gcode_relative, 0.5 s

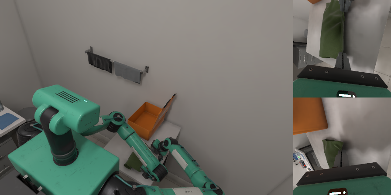R 563 -127 27, 0 59 -81, 1 -81 -59, 2. L 410 -151 28, 26 57 -78, 0 -81 -59, 2. Base. Camera -138 -368 1063, 72 33 -61, 49 -87 10

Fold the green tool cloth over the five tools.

T1 G91 G1 X-0.1 Y0.5 Z-2.9 A0.0 B0.0 C0.0 S2.5
T2 G91 G1 X0.3 Y-0.2 Z-3.5 A0.0 B0.0 C0.0 S3.3
